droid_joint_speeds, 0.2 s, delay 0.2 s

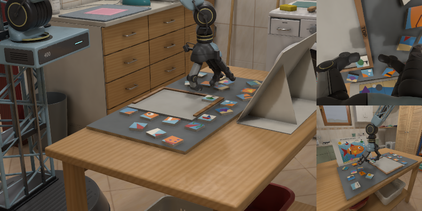R joints 0 43 17 100 -16 37 -43, 727 167 58, 1 4 -100, 35 94 4, 47, tips 0 -36 158, 30 120 161, 0 34 160, -30 120 161. Torso joints 492. Camera 1407 -1544 667, -43 83 -35, 89 45 -3

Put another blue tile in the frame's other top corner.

[-0.64, -0.17, -0.38, 0.28, 0.27, -0.22, 1.24, 0.69, 0.000, 0.000, 0.000, 0.000, 0.000, 0.000, 0.000, 0.000, 0.000, 0.000, 0.000, 0.000, 0.000]
